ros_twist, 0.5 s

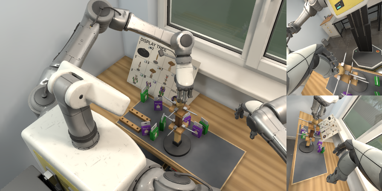R 568 -244 353, 0 0 -100, 64 77 0, 82, tips 11 2 134, 26 99 135, 7 100 135, -11 43 71. L 537 26 359, 0 -1 -100, 73 69 0, 7, tips 16 -37 135, 25 -60 135, 7 -61 135, -11 -44 71. Base. Camera -141 -380 1192, 51 47 -72, 63 -77 -5

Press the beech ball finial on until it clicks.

right_twist: {linear: {x: 0.000, y: 0.000, z: 0.000}, angular: {x: 0.00, y: 0.00, z: 0.00}}
right_gripper: {position: 0.082}
right_thumb: {thumb_x: 0.000, thumb_y: 0.000, thumb_z: 0.000}
right_index: {index_x: 0.000, index_y: 0.000, index_z: 0.000}
right_middle: {middle_x: 0.000, middle_y: 0.000, middle_z: 0.000}
right_ring: {ring_x: 0.000, ring_y: 0.000, ring_z: 0.000}
left_twist: {linear: {x: 0.001, y: 0.002, z: -0.016}, angular: {x: 0.02, y: 0.00, z: 0.00}}
left_gripper: {position: 0.004}
left_thumb: {thumb_x: -0.001, thumb_y: 0.000, thumb_z: 0.000}
left_index: {index_x: 0.000, index_y: -0.001, index_z: 0.000}
left_middle: {middle_x: 0.000, middle_y: 0.002, middle_z: 0.000}
left_ring: {ring_x: 0.000, ring_y: 0.000, ring_z: 0.001}
cmd_vel: {linear: {x: 0.000, y: 0.000}, angular: {z: 0.000}}
